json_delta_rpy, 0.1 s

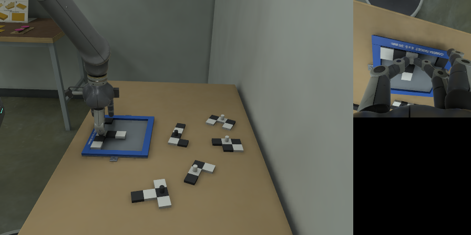R 454 73 46, -4 6 -100, 18 98 6, 7, tips 0 -18 175, 30 95 177, 0 12 177, -30 95 177. Base. Camera 414 -804 588, 29 81 -51, 94 -33 3

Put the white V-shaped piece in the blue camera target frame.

{"arm": {"position": {"x": -0.3, "y": -0.1, "z": -1.9}, "grip": 0.00}}
